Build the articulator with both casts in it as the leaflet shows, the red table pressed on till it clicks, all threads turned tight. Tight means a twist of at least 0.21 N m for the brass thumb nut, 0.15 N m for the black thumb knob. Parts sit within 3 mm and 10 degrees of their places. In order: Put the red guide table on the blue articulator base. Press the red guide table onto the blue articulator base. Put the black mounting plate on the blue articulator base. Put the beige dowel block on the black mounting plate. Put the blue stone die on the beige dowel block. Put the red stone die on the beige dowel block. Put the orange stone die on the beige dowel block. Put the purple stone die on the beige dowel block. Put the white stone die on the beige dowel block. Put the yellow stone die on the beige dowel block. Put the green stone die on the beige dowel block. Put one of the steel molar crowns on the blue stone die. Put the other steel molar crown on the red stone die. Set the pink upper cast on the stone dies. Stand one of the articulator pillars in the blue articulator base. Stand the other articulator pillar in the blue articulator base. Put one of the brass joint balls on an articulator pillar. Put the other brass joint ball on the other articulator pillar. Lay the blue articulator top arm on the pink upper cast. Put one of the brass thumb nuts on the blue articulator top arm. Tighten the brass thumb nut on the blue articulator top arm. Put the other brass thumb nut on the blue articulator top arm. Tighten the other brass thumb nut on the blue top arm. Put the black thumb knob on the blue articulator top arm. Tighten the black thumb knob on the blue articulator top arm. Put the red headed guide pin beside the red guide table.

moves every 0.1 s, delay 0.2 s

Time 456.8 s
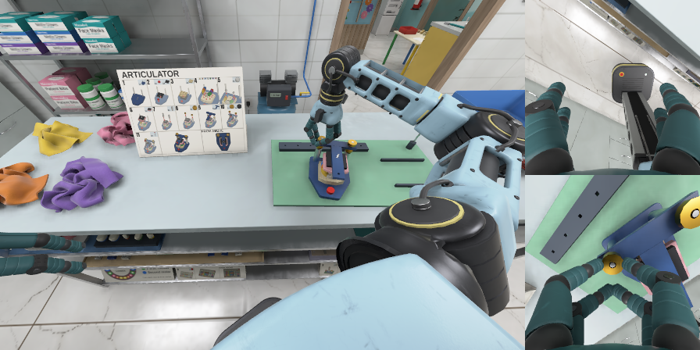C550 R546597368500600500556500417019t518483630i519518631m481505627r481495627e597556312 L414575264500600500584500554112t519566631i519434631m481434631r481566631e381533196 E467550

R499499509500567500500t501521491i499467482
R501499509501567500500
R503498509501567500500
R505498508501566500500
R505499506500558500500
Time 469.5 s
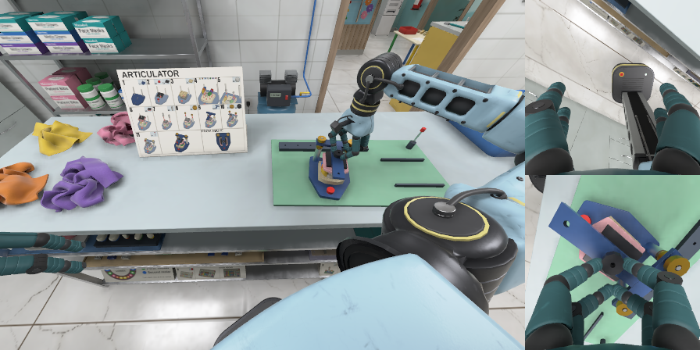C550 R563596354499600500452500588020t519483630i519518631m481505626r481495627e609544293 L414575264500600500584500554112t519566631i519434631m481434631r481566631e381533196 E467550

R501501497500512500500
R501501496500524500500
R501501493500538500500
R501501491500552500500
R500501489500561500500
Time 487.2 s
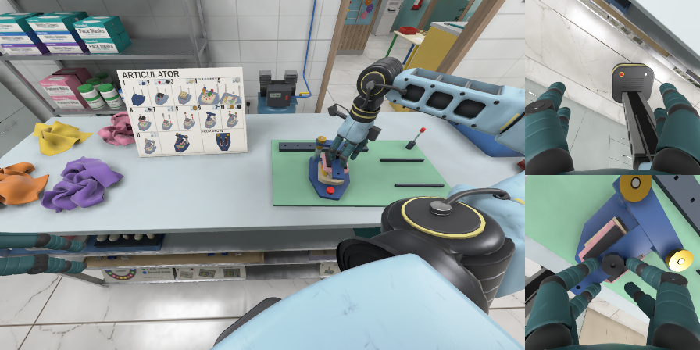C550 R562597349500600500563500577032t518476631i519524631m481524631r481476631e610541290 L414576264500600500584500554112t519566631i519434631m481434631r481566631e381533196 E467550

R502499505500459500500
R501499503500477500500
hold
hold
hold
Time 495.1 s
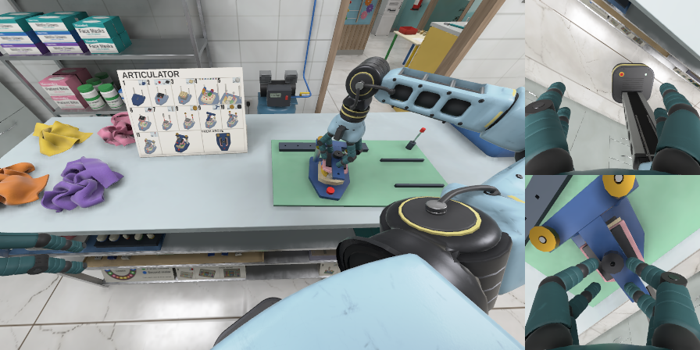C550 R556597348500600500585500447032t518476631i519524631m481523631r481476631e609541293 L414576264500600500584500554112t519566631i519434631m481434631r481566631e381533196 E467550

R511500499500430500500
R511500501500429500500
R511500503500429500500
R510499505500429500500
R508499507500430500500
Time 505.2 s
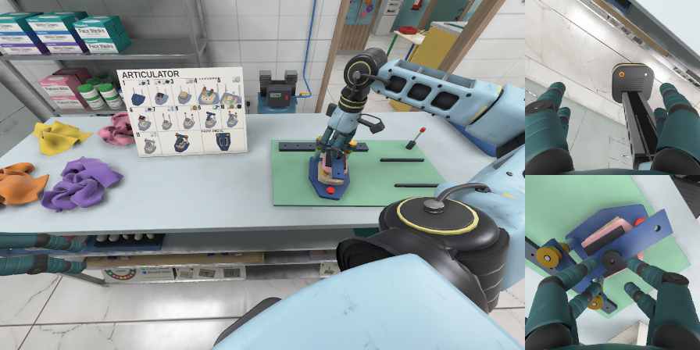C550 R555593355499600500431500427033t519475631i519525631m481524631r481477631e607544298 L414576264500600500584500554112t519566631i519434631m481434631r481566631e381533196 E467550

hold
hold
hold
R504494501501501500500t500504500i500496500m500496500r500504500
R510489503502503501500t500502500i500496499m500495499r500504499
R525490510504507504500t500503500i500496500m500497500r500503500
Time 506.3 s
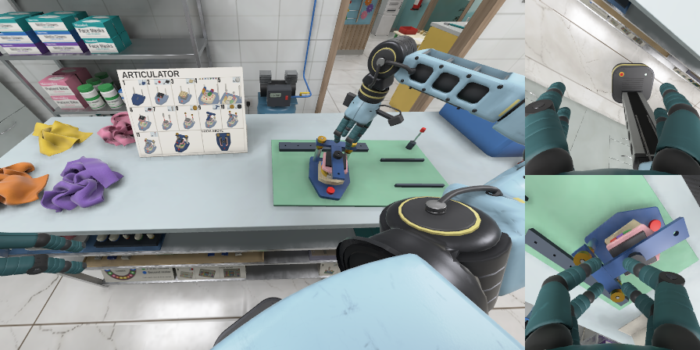C550 R569589361492599508424500435024t519480631i519520631m481519631r481480631e610539288 L414576264500600500584500554112t519566631i519434631m481434631r481566631e381533196 E467550

R570501527513520507500t500499501m500503501e505500482
R570501527514520506500e504503487
R569501526514520505500
R569501525515521504500
R569501525515521503500
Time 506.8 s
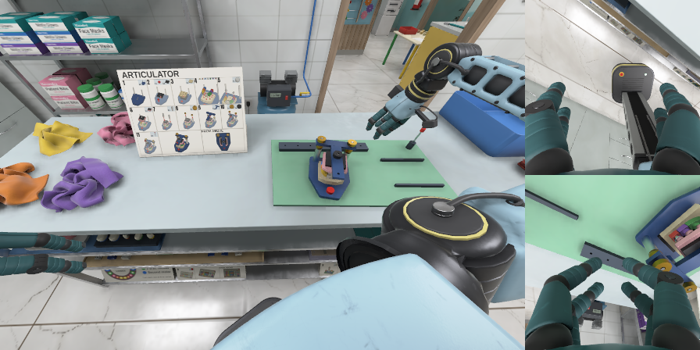C550 R599590374486594530408499460024t519480632i519520631m481520631r481480631e612539281 L414575264500600500584500554112t519566631i519434631m481434631r481566631e381533196 E467550

R568501525516521503500
R568501525516520502500
R567502524516520501500
R563502523515519500500e498515516
R556502520513518499500
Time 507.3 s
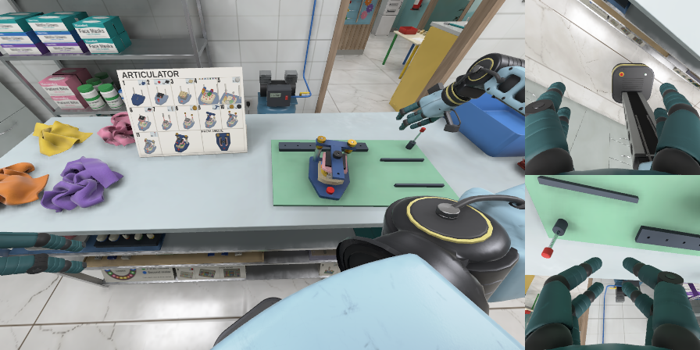C550 R629591385493585552401499489025t519480632i519520631m481520631r481480631e612543283 L414575264500600500584500554112t519566631i519434631m481434631r481566631e381533196 E467550

R541505515510514498500
R525508509507509498500
R511507504
R504504501
hold
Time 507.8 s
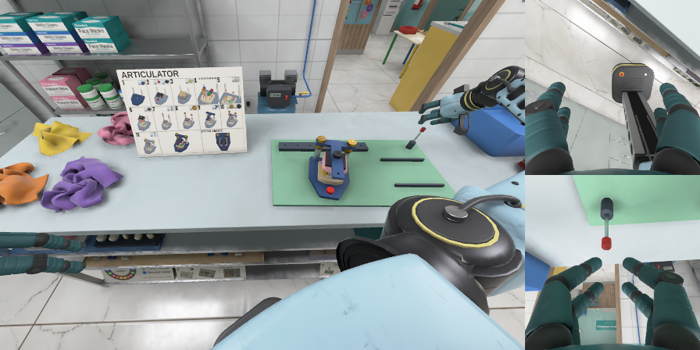C550 R649593392505576565400499509025t519480632i519520631m481520631r481480631e611547288 L413575264500600500584500554112t519566631i519434631m481434631r481566631e381533196 E467550

hold
hold
R499505498
R499512498
R500516498
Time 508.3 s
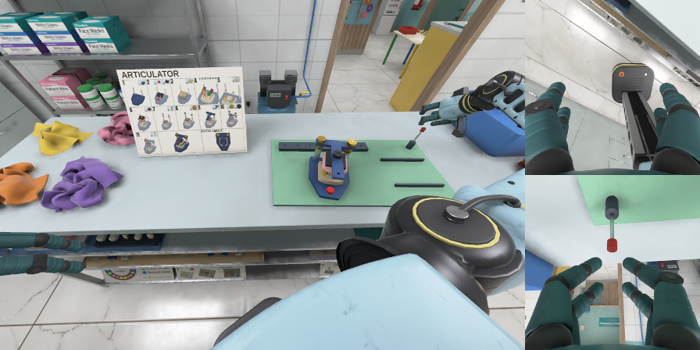C550 R649594393507575565400500510025t519480632i519520631m481520631r481480631e611547288 L414575264500600500584500554112t519566631i519434631m481434631r481566631e381533196 E467550

R500517498
R500511498
hold
hold
hold
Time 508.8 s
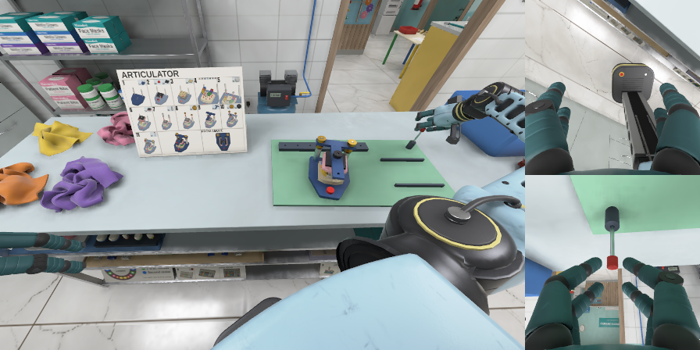C550 R649600392506575565400500510025t519480632i519520631m481520631r481480631e611548289 L413575264500600500584500554112t519566631i519434631m481434631r481566631e381533196 E467550

R500499499t500506500i500495500m500495500r500505500
hold
Rt500506500i500495500m500495500r500505500
Rt500506500i500495500m500495500r500505500
Ri500495500m500495500r500505500
Rt500502500i500497500m500497500r500503500
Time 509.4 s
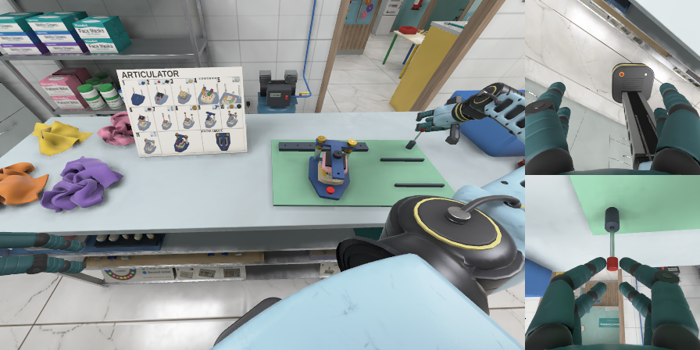C550 R649600393506575565400500510013t519486632i519515631m481515631r481485631e611548289 L414575264500600500584500554112t519566631i519434631m481434631r481566631e381533196 E467550

Rt500504498i500494498m500496498r500504498
Rt500507496i500489495m500492496r500508496
Rt500509496i500486494m500489495r500511495
hold
Ri500486494r500507497
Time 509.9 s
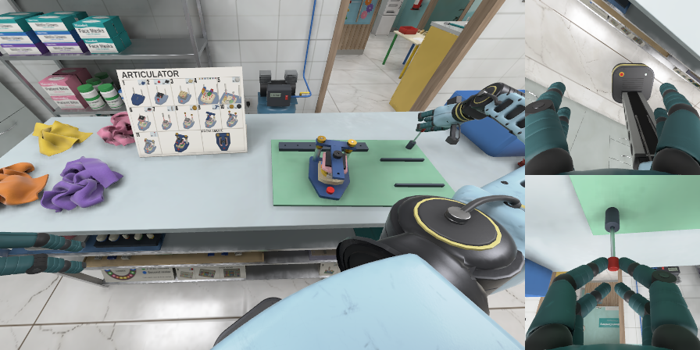C550 R649600393506575565400500510009t519489631i519514631m481507628r481493628e611548289 L414575264500600500584500554112t519566631i519434631m481434631r481566631e381533196 E467550

Rt500509497
hold
hold
R499491498
R499483498
R499474498
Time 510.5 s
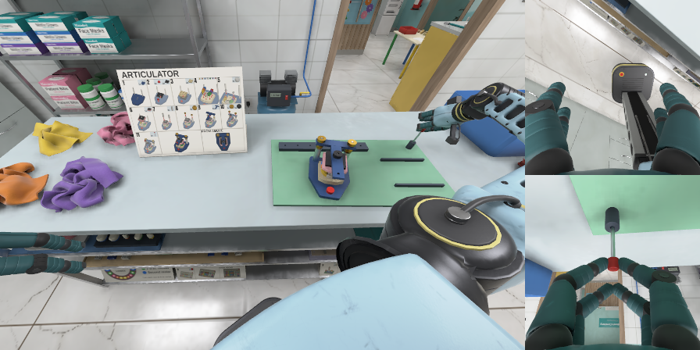C550 R649600393506575565400500510009t519489631i519513631m481506628r481494628e611548289 L413575264500600500584500554112t519566631i519434631m481434631r481566631e381533196 E467550

R496470497500499500500
R485471491500494500500
R472476482500488500500e507494473
R457481473500481500500e509497463
R446484466500475501500
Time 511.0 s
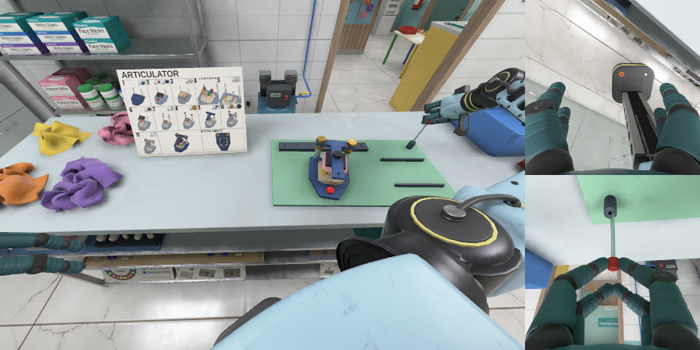C550 R647590391504576565400500506009t519489631i519513631m481506628r481494628e612545284 L413575264500600500584500554112t519566631i519434631m481434631r481566631e381533196 E467550

R439485463500472501500
R436486461500471501500
R435487461500471501500
R435487461500471501500e501505470
R435486461500470501500e500507475
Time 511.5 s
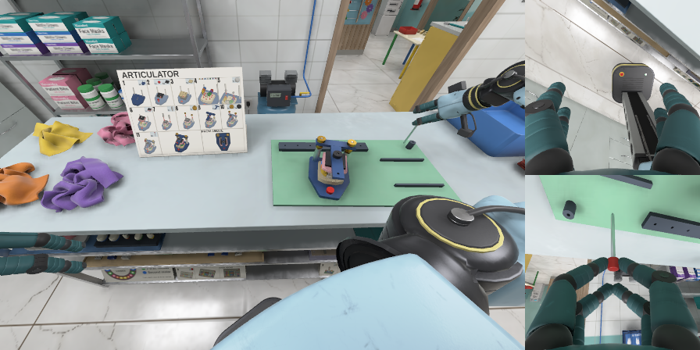C550 R622583378482575563404501471008t519489631i519513631m481506628r481494628e614543267 L414575264500600500584500554112t519566631i519434631m481434631r481566631e381533196 E467550

R435486460499470501500e500508480
R436486460499470501500e500508485
R436487460499470501500
R436487461500470501500
R436487460500470501500
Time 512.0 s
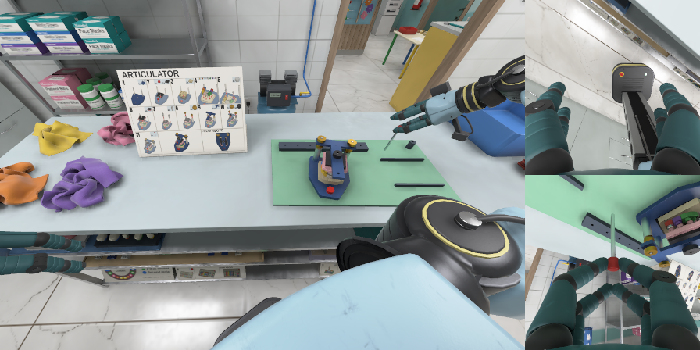C550 R594578361458576550424501435008t519489631i519513631m481506628r481494628e614546257 L414576264500600500584500554112t519566631i519434631m481434631r481566631e381533196 E467550

R435486460499470501500e501508500
R436486460499471501500
R439487462499472501500
R445489466499475501500
R459496474499480501500
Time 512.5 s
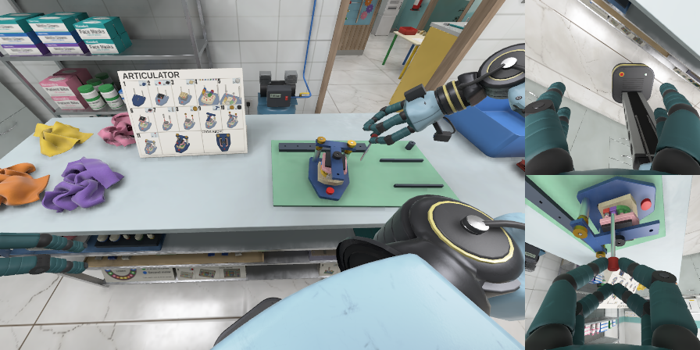C550 R566573345442576528458501409008t519489631i519513631m481506628r481494628e614549257 L414576264500600500584500554112t519566631i519434631m481434631r481566631e381534196 E467550

R473503482500487502500
R487505490500493502500
hold
R499500498
hold
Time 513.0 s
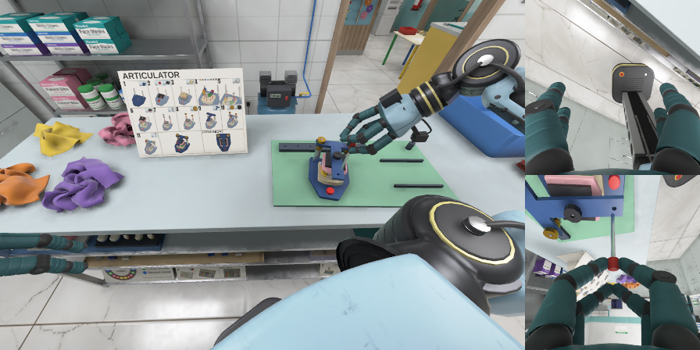C550 R552572336436576514479501402008t519489631i519513631m481506628r481494628e615549259 L414576264500600500584500554112t519566631i519434631m481434631r481566631e381534196 E467550

hold
R500504499
R500509499500500501500e500505498
R501512499
R501511499
R500507499
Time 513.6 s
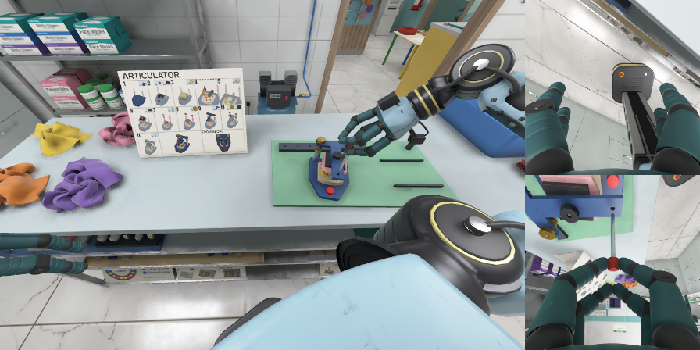C550 R552574336435575514479500402008t519489631i519513631m481506628r481494628e615550259 L414576264500600500584500554112t519566631i519434631m481434631r481566631e381534196 E467550

hold
hold
hold
R500506499
R500514499
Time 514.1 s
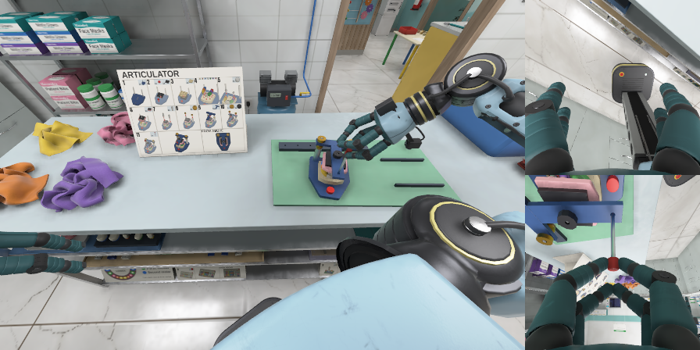C550 R552576336435575514479500402008t519489631i519513631m481506628r481494628e615549258 L414575264500600500584500554112t519566631i519434631m481434631r481566631e381533196 E467550

R501522499
R501527499
R501527499
R500523499500500500500
R500514498
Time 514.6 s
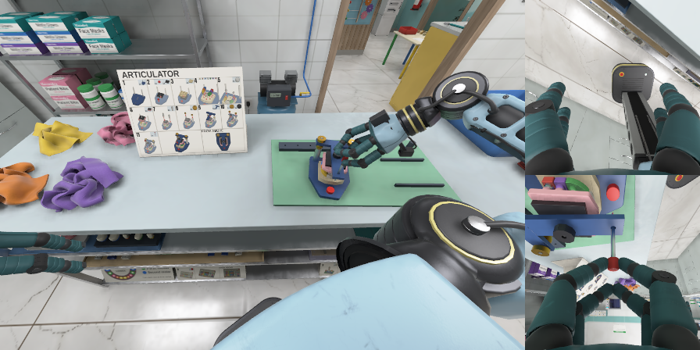C550 R552585336435575514479500402008t519489631i519513631m481506628r481494628e615549257 L414575264500600500584500554112t519566631i519434631m481434631r481566631e381533196 E467550

R500506498
hold
hold
R500503499e500503501
R501507499e500503500
R501509499e500503500
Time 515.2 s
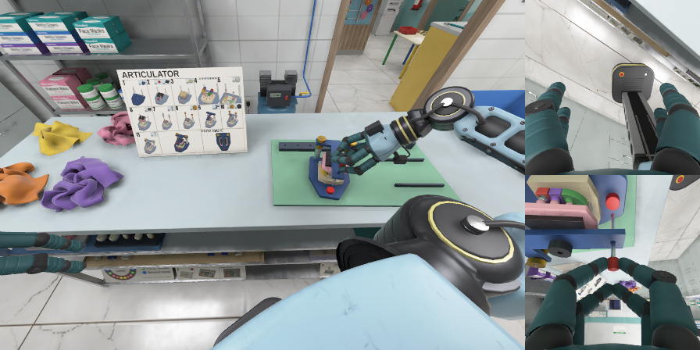C550 R552589336435575514479500402008t519489631i519513631m481506628r481494628e615550257 L414575264500600500584500554112t519566631i519434631m481434631r481566631e381533196 E467550

R501509499e500503500
R500509499e500503501
R500509499e500502501
Re500499500
hold
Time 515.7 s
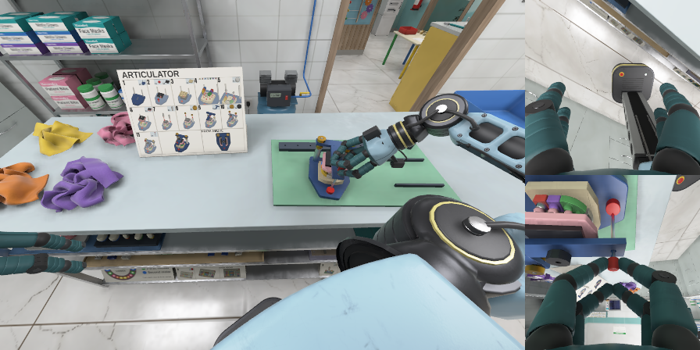C550 R552593336435574513479500402008t519489631i519513631m481506628r481494628e615551257 L414576264500600500584500554112t519566631i519434631m481434631r481566631e381533196 E467550

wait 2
Rt500506497i500489495m500496498r500504498
Rt500502499i500496498m500499499r500501499
Rt500499500i500501500m500501500r500499500
R500500499t500497500i500503500m500503500r500497500
Rt500495500i500505500m500505500r500495500
Rt500490500i500508500m500509502r500490502
